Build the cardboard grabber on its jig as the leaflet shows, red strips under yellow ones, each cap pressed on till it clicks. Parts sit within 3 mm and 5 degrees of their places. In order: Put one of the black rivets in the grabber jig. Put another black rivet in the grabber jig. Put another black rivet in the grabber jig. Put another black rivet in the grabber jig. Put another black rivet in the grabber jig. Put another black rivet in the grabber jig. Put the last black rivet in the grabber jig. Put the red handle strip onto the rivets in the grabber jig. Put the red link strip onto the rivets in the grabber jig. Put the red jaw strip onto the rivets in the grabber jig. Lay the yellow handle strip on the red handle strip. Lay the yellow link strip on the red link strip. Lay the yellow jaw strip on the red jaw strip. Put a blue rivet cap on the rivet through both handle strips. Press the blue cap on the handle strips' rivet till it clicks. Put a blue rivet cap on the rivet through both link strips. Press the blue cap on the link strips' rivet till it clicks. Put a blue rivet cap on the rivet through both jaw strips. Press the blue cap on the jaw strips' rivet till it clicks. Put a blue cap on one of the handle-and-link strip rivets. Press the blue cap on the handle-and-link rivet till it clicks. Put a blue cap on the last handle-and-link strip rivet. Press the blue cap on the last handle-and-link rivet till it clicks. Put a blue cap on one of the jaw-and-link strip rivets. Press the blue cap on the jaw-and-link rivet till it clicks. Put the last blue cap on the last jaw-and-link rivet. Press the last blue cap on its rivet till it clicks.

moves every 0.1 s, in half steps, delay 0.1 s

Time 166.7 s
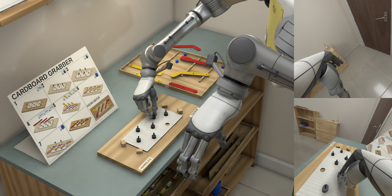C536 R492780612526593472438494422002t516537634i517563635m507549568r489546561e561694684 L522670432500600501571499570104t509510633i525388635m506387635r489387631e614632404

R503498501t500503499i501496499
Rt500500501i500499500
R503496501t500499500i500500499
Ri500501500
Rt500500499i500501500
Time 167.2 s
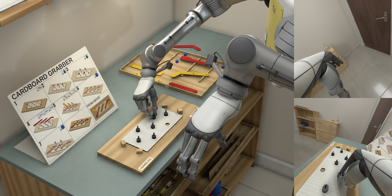C536 R492779612526593472438494422004t516536635i517564635m507549568r489546561e561694684 L522671432500600501571499570104t509510633i525388635m506387635r489387631e613632404

Rt500499499i500501500
Rt499495500i499505500m500500501
R503496501t499493500i499507500m500501504r500498505
R503488501m500500505r500499506
R503474501m500497506r500499506
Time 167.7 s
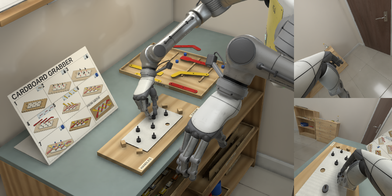C536 R492779612526593472438494422011t515532634i517569635m507549569r490546561e561694684 L522671432500600501571499570104t509510633i525388635m506387635r489387631e613632404

R499466503t500499500m499498507r500499506
R493470508m499500504
R491480509m500501504r500499504
R497490506499500498500
hold
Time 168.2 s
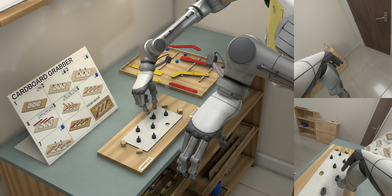C536 R491773613525593472438494422015t515528634i516573636m507547577r490544570e561690686 L522671432500600501571499570104t509510633i525388635m506387635r489387631e613632404

Rm500500502
hold
hold
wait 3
R503496501508504510500
R504492500516506521500
